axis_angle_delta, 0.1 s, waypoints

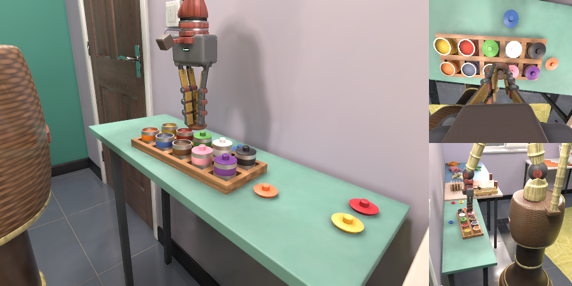R 496 -156 124, 5 1 -100, 28 -96 1, 14. Camera 184 -646 275, 56 75 -35, 81 -59 4

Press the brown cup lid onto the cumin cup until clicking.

position: -1.6 1.9 -0.4; rotation: 0.30 0.91 0.27 0.5; gripper: 0.8
